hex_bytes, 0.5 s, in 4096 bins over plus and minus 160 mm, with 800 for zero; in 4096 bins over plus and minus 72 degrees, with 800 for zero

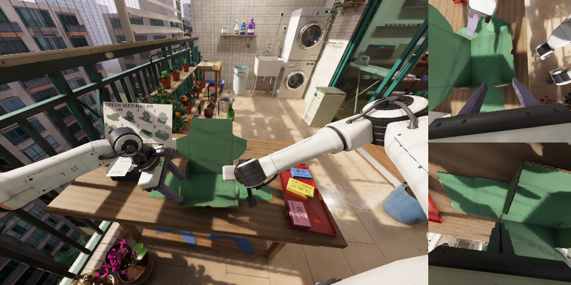R 91 487 410, -2 76 64, -100 -1 -3, 3. L -125 451 311, 34 93 14, 3 14 -99, 72. Base. Head -18 38. Camera 1363, 0 61 79, 100 0 0

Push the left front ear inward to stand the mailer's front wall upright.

83D7FA7E88147FD81FFA2800800800800800800700800800800800800
